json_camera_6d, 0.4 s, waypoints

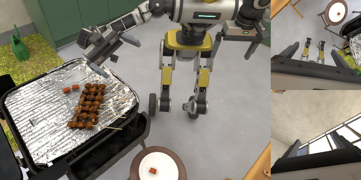R -40 -85 496, 60 42 -68, 69 -71 16, 110. L 343 -127 677, 0 65 76, -100 -6 5, 110. Camera 1450, 0 -65 -76
{"right": {"position": [-0.040, -0.085, 0.496], "rotation": [0.413, 0.565, 0.715, 0.687, -0.708, 0.163], "gripper": 0.110}, "left": {"position": [0.343, -0.127, 0.677], "rotation": [-0.076, 0.754, -0.652, -0.997, -0.058, 0.049], "gripper": 0.110}}

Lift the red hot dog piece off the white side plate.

{"right": {"position": [-0.018, -0.018, 0.441], "rotation": [0.929, -0.051, 0.366, 0.066, -0.951, -0.301], "gripper": 0.110}, "left": {"position": [0.344, -0.127, 0.677], "rotation": [-0.076, 0.755, -0.651, -0.997, -0.058, 0.048], "gripper": 0.110}}
